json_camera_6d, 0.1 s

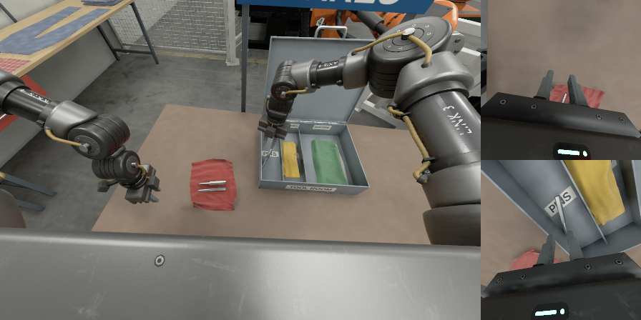R 122 -68 698, -6 60 80, 88 41 -25, 24. L -298 121 578, 1 53 85, -7 -85 53, 29. Base. Head 2 58. Camera 1496, 0 -53 -85
{"right": {"position": [0.122, -0.068, 0.698], "rotation": [0.477, -0.684, 0.552, 0.877, 0.410, -0.250], "gripper": 0.024}, "left": {"position": [-0.298, 0.121, 0.578], "rotation": [-0.997, 0.067, -0.033, -0.074, -0.847, 0.526], "gripper": 0.029}, "base": [0.000, 0.000, 0.000], "head": [0.036, 1.013]}

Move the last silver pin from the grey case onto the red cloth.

{"right": {"position": [0.130, -0.060, 0.722], "rotation": [0.448, -0.696, 0.561, 0.892, 0.385, -0.235], "gripper": 0.024}, "left": {"position": [-0.298, 0.121, 0.578], "rotation": [-0.997, 0.067, -0.032, -0.074, -0.847, 0.526], "gripper": 0.029}, "base": [0.000, 0.000, 0.000], "head": [0.038, 1.013]}
